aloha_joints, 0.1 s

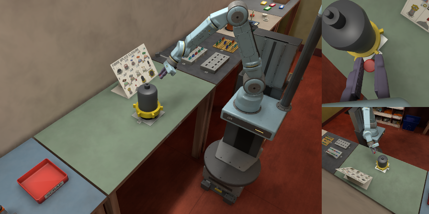R joints 68 19 3 119 71 19 79, 332 -455 232, 51 -41 -75, -63 -78 0, 18. Torso joints 517. Camera 1303 264 1040, -61 -45 -66, -60 80 0
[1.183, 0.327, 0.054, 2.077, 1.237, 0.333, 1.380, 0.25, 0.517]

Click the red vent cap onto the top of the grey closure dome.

[1.036, 0.340, -0.040, 1.953, 0.960, 0.415, 1.656, 0.00, 0.517]
